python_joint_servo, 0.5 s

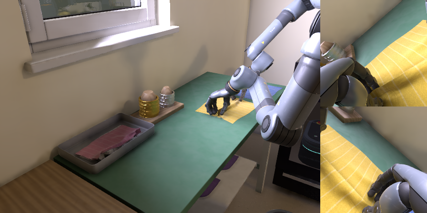R joints 77 69 -111 112 -151 39 -87, 476 -209 797, -3 0 -100, 100 9 -3, 19, tips 19 29 125, 25 65 125, 6 64 125, -16 84 122. L joints 11 13 -55 100 -16 -77 61, 476 -17 796, 0 0 -100, -100 0 0, 12, tips 18 -35 124, 25 -63 124, 6 -64 124, -15 -70 121. Torso joints 690. Base. Camera -11 978 1344, 58 -69 -43, -77 -63 -3
right.servo_j([1.343, 1.205, -1.940, 1.953, -2.641, 0.683, -1.518])
right.gripper.move(0.019)
right.move_thumb(0.019, 0.029, 0.125)
right.move_index(0.025, 0.065, 0.125)
right.move_middle(0.006, 0.064, 0.125)
right.move_ring(-0.016, 0.084, 0.122)
left.servo_j([0.194, 0.219, -0.955, 1.744, -0.274, -1.336, 1.073])
left.gripper.move(0.012)
left.move_thumb(0.018, -0.035, 0.124)
left.move_index(0.025, -0.063, 0.124)
left.move_middle(0.006, -0.064, 0.124)
left.move_ring(-0.015, -0.070, 0.121)
torso.move(0.690)
base.move(0.000, 0.000, 0.000)

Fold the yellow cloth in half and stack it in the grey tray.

right.servo_j([1.363, 1.232, -1.938, 1.981, -2.630, 0.690, -1.529])
right.gripper.move(0.045)
right.move_thumb(0.016, 0.017, 0.123)
right.move_index(0.026, 0.077, 0.125)
right.move_middle(0.006, 0.077, 0.124)
right.move_ring(-0.015, 0.077, 0.121)
left.servo_j([0.194, 0.219, -0.955, 1.738, -0.272, -1.335, 1.073])
left.gripper.move(0.009)
left.move_thumb(0.020, -0.040, 0.122)
left.move_index(0.025, -0.065, 0.124)
left.move_ring(-0.015, -0.070, 0.120)
